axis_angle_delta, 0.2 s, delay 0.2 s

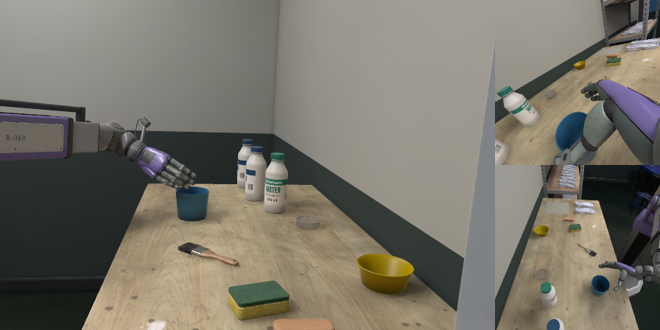R 703 -57 1031, 74 -38 -55, -45 -89 0, 93, tips 15 -20 117, 21 113 113, 4 115 117, -13 116 114, -28 111 91. Camera -204 -852 1290, 83 53 -19, 55 -84 4

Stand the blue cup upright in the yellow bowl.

position: -0.1 -0.3 -0.9; rotation: 0.53 0.56 0.63 2.1; thumb: 0.0 0.0 0.0; index: 0.0 0.0 0.0; middle: 0.0 0.0 0.0; ring: 0.0 0.1 -0.1; little: 0.0 0.0 0.0
